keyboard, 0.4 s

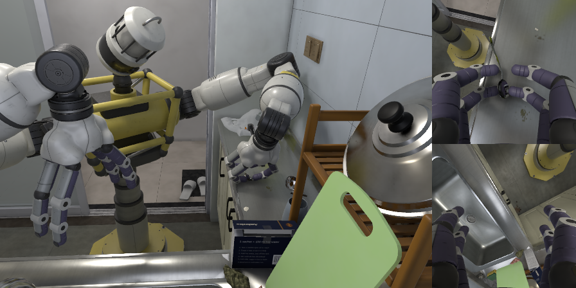R -299 486 599, 0 100 0, 44 0 90, 202, tips 29 -117 235, 29 116 235, -29 116 235, -29 -116 235. L 146 663 1022, -14 87 47, 96 0 29, 27, tips 29 29 213, 29 -24 210, -29 -25 209, -29 25 210. Camera 678, 2 46 89, 100 -3 0

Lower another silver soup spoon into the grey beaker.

L> x27 thumb 0 -14 -7 index 0 14 -8 middle 0 15 -7 ring 0 -15 -7
